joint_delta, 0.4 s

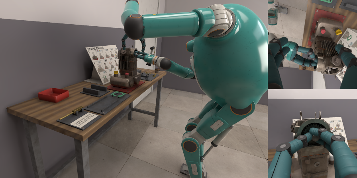R joints 36 2 -45 104 99 67 -21, 525 -11 922, 97 -18 17, -19 -98 1, 0, tips 0 -8 144, 12 2 145, -12 14 146. L joints 87 56 -40 107 91 -99 -103, 487 114 973, 4 -25 -97, 99 17 0, 103, tips 0 61 146, 12 -60 147, -12 -60 147. Torso joints 420. Base. Camera 60 1031 1063, 39 -86 -33, -91 -42 4

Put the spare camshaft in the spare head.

R506499505492501496504500t500523487i500496498m500465478 L500500500500500500500501t500500500i500500500m500500500 B500500500
